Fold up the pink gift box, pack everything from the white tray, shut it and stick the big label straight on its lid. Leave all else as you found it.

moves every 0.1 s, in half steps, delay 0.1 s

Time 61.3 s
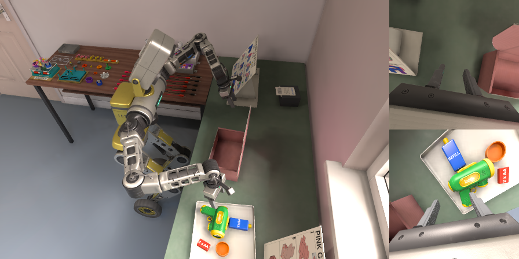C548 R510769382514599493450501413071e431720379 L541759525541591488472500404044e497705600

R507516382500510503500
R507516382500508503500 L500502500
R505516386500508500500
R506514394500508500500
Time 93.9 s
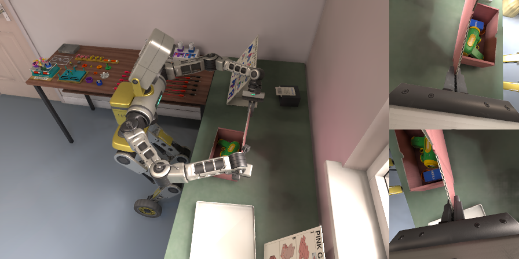C548 R532757409511593534596500470002e456719389 L558757497485583446404500527002e511720572

R476504515500548500500 L471504501500452500500e479484573
R474504519500556500500 L467504499500442500500
R472504523500562500500 L464504495501438502500
R473504528501566502500 L463504490501436502500
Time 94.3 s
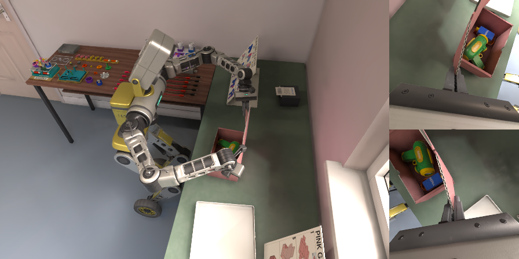C548 R527757412523593528579499439002e447720384 L552757498506582444400501491002e507718586

R477504532501568502500e470488490 L464504485501432502500
R479504536501570502500 L463504480501430502500
R484504539501570502500 L465504476501430502500e499444466
R488504541501568502500 L469504471501430502500
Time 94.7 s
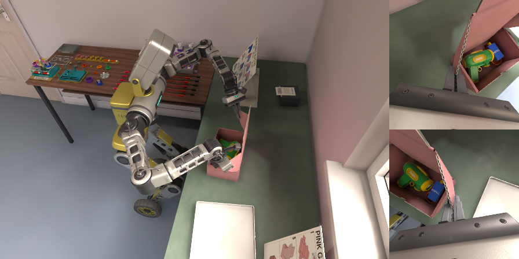C548 R522757419534593514538500408002e439719381 L544757495532582453417500444002e504710590

R493504540500568503500 L475504469502432503500
R497504540500566503500 L479504468501434504500
R503504538501560502500 L483504468500438503500
R505504534500554500500 L487504470500444500500e503474410
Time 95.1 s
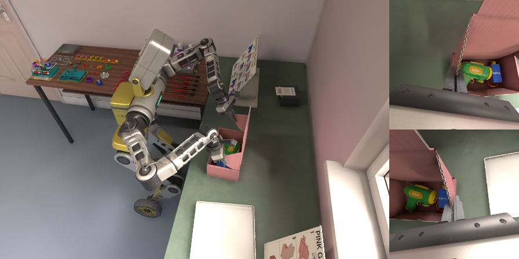C548 R521757427536593496490500401002e444716383 L539757489550582474454500411002e506700577

R503506528499542496500 L490506477498456497500
R499512518497528490500 L492510486496470491500
R491520512493514478500 L489520496493484478500
R483528508491504467500 L485528504491494467500
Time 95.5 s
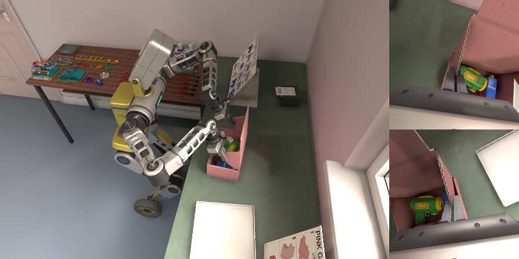C548 R521758431540590484463501407002e451714387 L536758485561578487481499402002e506696562

R481532504487498462500 L483532508490502463500
R483532500487494465500 L487530510493506463500
R489528498489492471500e472520486 L492526509495508469500e504514482
R490522497490492480500 L495520506498508477500e504510485
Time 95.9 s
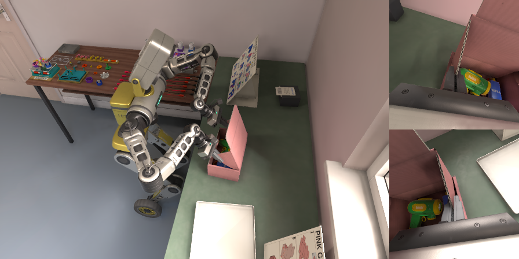C548 R517764432564574478466502406002e445719383 L533764486580557480478497403002e507699559

R494514499494494489500 L497510502500504487500
L498504501
hold
hold
R504504499501502502528
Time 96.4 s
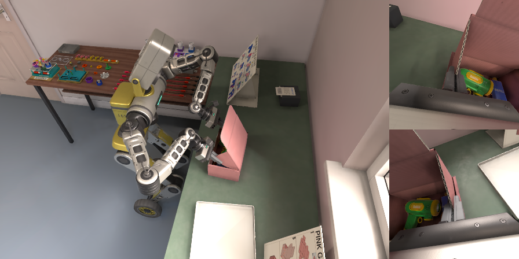C548 R516766432570568478469501405002e442721382 L532766487584549477475498403002e508700556

R503496500501502504500
R478458507506502518500
R450418510511498532535
R448414494509478538500
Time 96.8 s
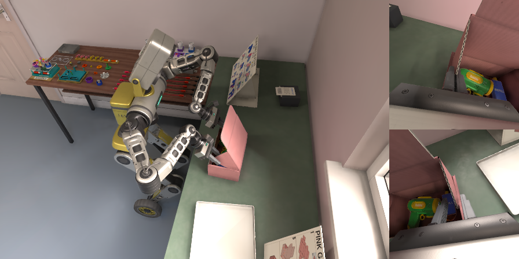C548 R513760433564574479468501405044e442719382 L532766487584550478475498403002e508700557

R462428466503458538500 L500502500500500500500
R475440444501444534500
R484446435500436530500
R496450441496430528500
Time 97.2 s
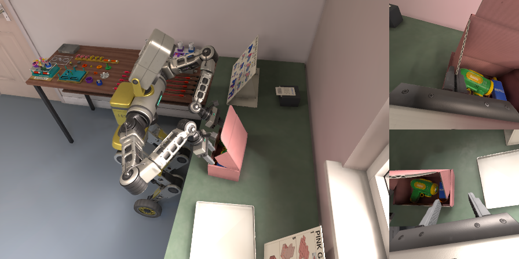C548 R506746425546589498499498400065e430715379 L532766487584550477475498403002e508700557

R507454452491430524500
R527460472480432517500e546472515
R543466488473432510500e562464523
R555468497469432508500e573464531
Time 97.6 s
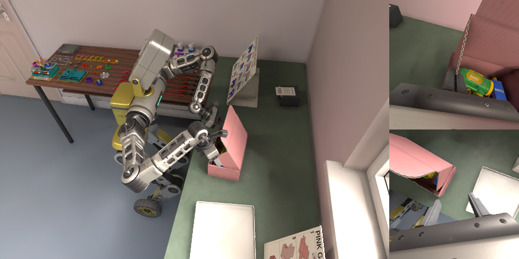C548 R509736416529595508548493413065e432712380 L532766487584550478475498403002e508700557

R561470502469432508500e576464538
R560472507468432507500
R560472513469434505500
R556474535476448505500
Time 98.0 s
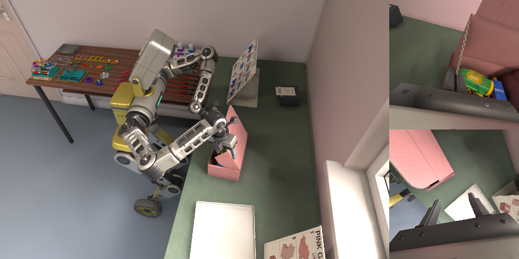C548 R521730417521598499585481450065e448705388 L532766487584550477475498403002e508700557

R554480562485466504500
R546490593493484500500
R541496612e559478566
R539498623499500498500e556476575
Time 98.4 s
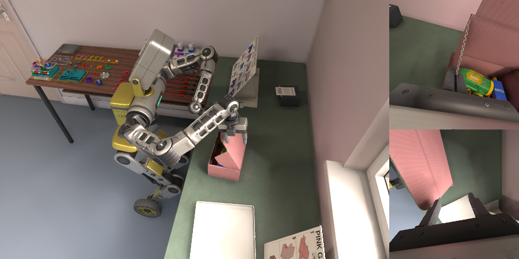C548 R532726433519598494594480472065e462700400 L532766487584550477475498403002e508700557

R533496625e554478582
R517490620e542480576
R497486607
R479502568502500506500
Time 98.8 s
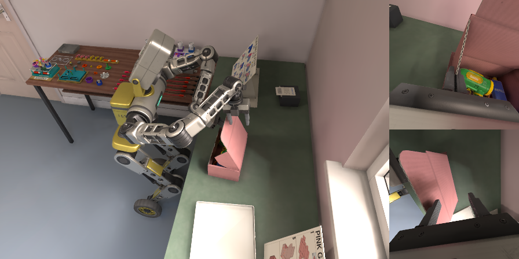C548 R537724459520598493594479472065e473695417 L532766487584550477475498403002e508700557

R465526531504500512500
R464544512505500514500
R469554508505500514500
R478562507505500514500
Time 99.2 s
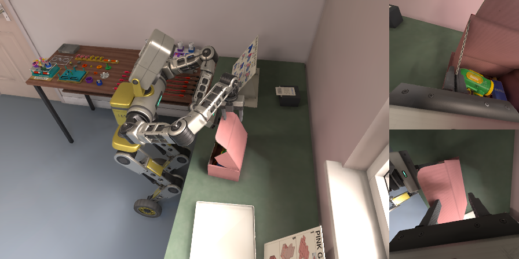C548 R531729466512599496595487471065e475696420 L532766487584549477475498403002e508701556

R488566504505500514500
R498566501504500512500e507526492
R508562497504500512496
R515554494
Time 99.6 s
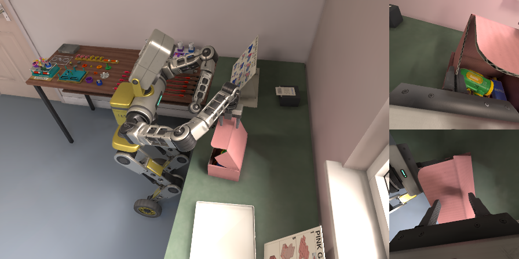C548 R528742467502600499596498471066e477702417 L532766487584550478475498403002e508700557

R522550493501500502486
R522536493502500503500
R520536493503500510500
R515526494
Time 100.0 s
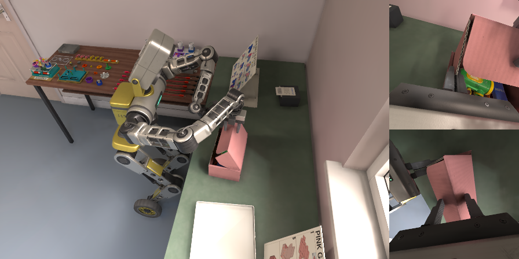C548 R531749466497600501596503471049e479706418 L532766487584549478475498403002e508701556

hold
hold
hold
L505500496500500503516
L506498498
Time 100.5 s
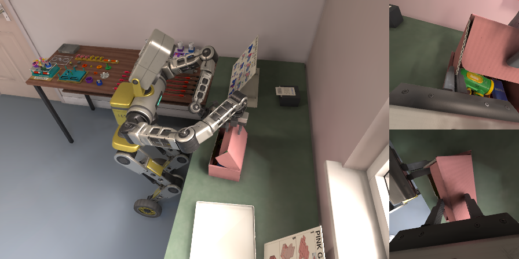C548 R532750465495600501596505471049e480708420 L532766487584549478475498403002e508700556

L490490503501500502500
L467480509502500506500
L455472516511502532500
L454468522521506559500e487474567
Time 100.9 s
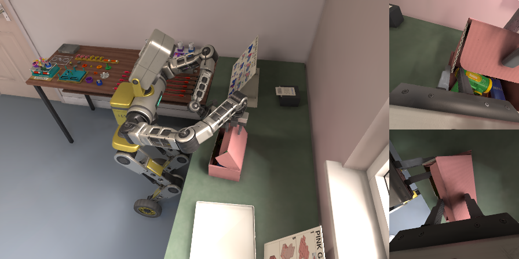C548 R532751465495600501596505471049e480708420 L530764488583552478475498403019e507699557

L467476529519506563500e492494573
L484494539515506554500
L505502554512522536500
L520500567509542518500
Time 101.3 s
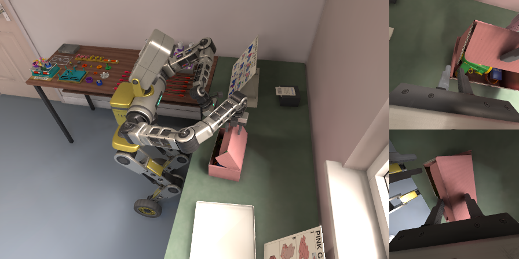C548 R532751465495600501596505471049e480708420 L523759494555582484472500404018e505696571

R496510498497500492500 L527500577506554511500
R490516500494498482500 L529500576507558510500
R484524502491496472500 L527500570507558510500
R480530503489498466503 L524498562506558508500
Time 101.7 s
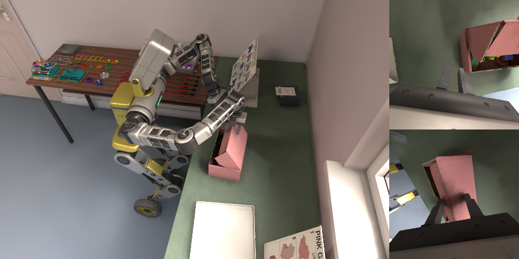C548 R531752466501600500596499472049e479708417 L527759509537589472440500420018e499704596

R478534501490500463500 L514498539508558504500e481518534
R480534503490500463500 L504500512510558503500e498506507
R481536502488500464500 L499500496510558503500
R483538500488500464500 L499500496508558501500
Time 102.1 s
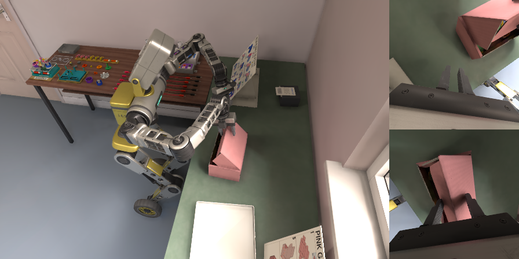C548 R527757467526596493592473474053e474708410 L530759518519592465412500452018e495708605

R486540501488500464500e494500492 L498500497508558501500
R487538500491500467507 L496500495508558501500
R486530501498498491500 L498500494508558501500
R484520502504498519517 L499500496508554501500
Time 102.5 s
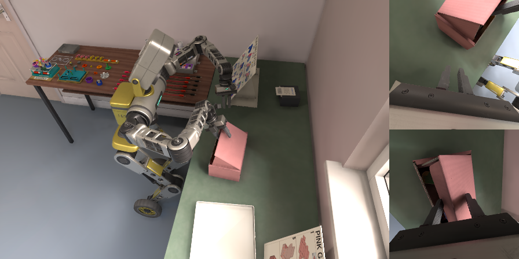C548 R523765468551585485582447476059e473708408 L530759517503594466400500492018e498710601

R480516503509500536500 L500500497504536502500
R475516506510500537503
R475522506511500539500
R479524506511500539500
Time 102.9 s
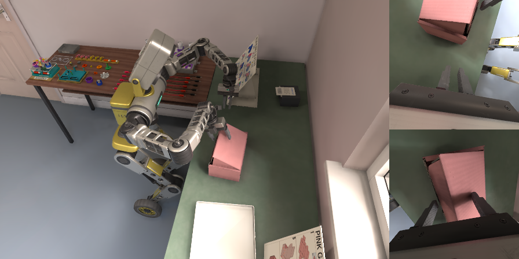C548 R519768469534593490590464474080e473710407 L530759516493595469402499519018e501711597

R484524505510500537500
R488522504509500536500 L500500500
R491522502507498522500
R496524501503498510500
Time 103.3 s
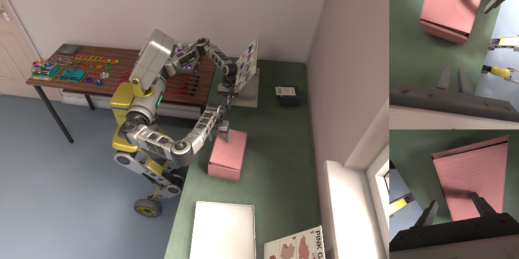C548 R516772470509600497596490472080e475714409 L530759516493595470402499519018e501711597

R497522500
R497516500
R497510500
hold
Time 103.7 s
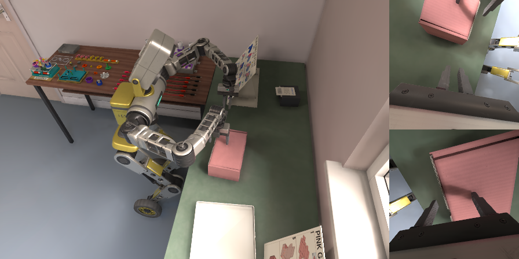C548 R516775470506600498596494473080e476716409 L530758516493595469402499519018e501711597

hold
R497466492501500502460e492476496
R496428478500502500460 Le499492498
R497428442499504488464
